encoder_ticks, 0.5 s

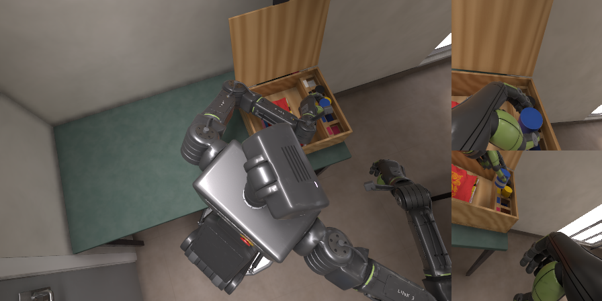R joints 65 80 -67 132 71 -57 25, 392 -250 214, 0 0 -100, 86 51 0, 38, tips 8 6 124, 21 62 125, 4 57 125, -12 58 122, -28 59 109. L joints 56 21 -81 112 -3 -105 157, 527 46 185, 72 -36 -59, -43 -90 2, 35, tips 15 -22 124, 24 -71 125, 6 -72 125, -10 -42 56, -22 -42 51. Torso joints 471. Base. Camera -105 -41 1194, 22 24 -95, 66 -75 -3
2785,2963,1283,3554,2853,1400,2330,38,8,6,124,21,62,125,4,57,125,-12,58,122,-28,59,109,2690,2291,1125,3322,2019,853,3835,35,15,-22,124,24,-71,125,6,-72,125,-10,-42,56,-22,-42,51,471,0,0,2048

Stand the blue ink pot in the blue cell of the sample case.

2785,2962,1283,3555,2852,1399,2332,38,9,7,124,21,62,125,4,57,125,-12,58,122,-28,59,109,2615,2084,1214,3083,1884,768,3824,20,15,-37,121,23,-64,124,6,-65,123,-10,-43,56,-22,-42,51,471,0,0,2048
